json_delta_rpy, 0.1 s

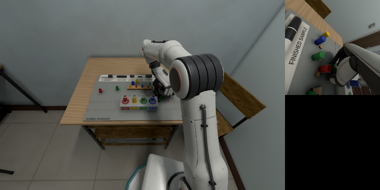R 509 185 830, -33 8 -94, -22 -98 0, 5, tips 24 48 155, 25 86 157, 9 62 105, -14 57 94, -30 55 85. Camera 15 177 1435, 61 16 -78, 26 -97 0

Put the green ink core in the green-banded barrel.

{"arm": {"grip": 0.03, "thumb": {"thumb_x": 0.5, "thumb_y": 2.5, "thumb_z": 0.0}, "index": {"index_x": 0.2, "index_y": -1.9, "index_z": 0.1}}}
